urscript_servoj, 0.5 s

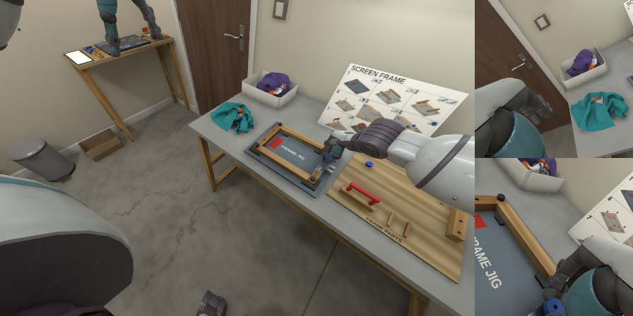R joints 104 45 -95 107 46 -57 61, 754 -103 65, 0 1 -100, 97 26 0, 16, tips 21 40 153, 34 76 154, 9 76 154. L joints 37 79 27 119 82 -95 24, 541 517 446, 0 0 -100, -100 0 0, 119, tips 21 13 152, 30 -130 154, 6 -130 154. Torso joints 451. Base. Camera 197 34 601, 55 29 -78, 46 -89 0
servoj([1.8100, 0.7886, -1.6530, 1.8677, 0.7966, -1.0034, 1.0598]) # right
rq_move(221) # right
set_thumb([0.021, 0.040, 0.153]) # right
set_index([0.034, 0.076, 0.154]) # right
set_middle([0.009, 0.076, 0.154]) # right
servoj([0.6398, 1.3868, 0.4795, 2.0798, 1.4321, -1.6601, 0.4201]) # left
rq_move(0) # left
set_thumb([0.021, 0.013, 0.152]) # left
set_index([0.030, -0.130, 0.154]) # left
set_middle([0.006, -0.130, 0.154]) # left
set_torso([0.451])
set_base([0.000, 0.000, 0.0000])

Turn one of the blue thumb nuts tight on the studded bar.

servoj([1.7241, 0.5603, -1.5382, 1.7749, 0.7017, -1.7620, 1.9527]) # right
rq_move(249) # right
set_base([0.000, 0.000, 0.0002])
